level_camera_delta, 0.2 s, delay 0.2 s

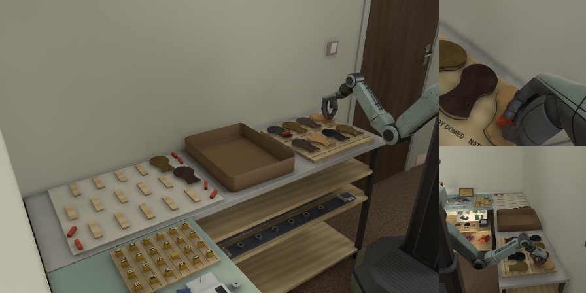R 586 816 1952, 0 100 0, -52 0 85, 8, tips 20 39 148, 31 65 149, 7 67 149, -13 52 67. Base. Camera 879, -1 45 89, 100 2 0

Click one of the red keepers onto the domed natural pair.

R500511499500501500492t502523492i497487494m499488494r500500500 B500500500
